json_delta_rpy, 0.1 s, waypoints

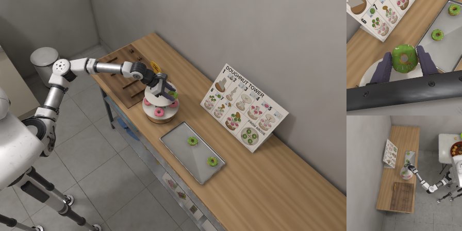R 838 -259 237, 42 -61 -67, -83 -56 0, 47. Base. Camera 200 -716 1247, 45 31 -84, 63 -77 6

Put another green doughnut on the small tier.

{"arm": {"position": {"x": 31.2, "y": 30.3, "z": -15.7}, "rotation": {"roll": 0.1, "pitch": 0.0, "yaw": 0.9}}, "base": {"forward": -0.6, "left": -0.2, "turn_left": 0.0}}
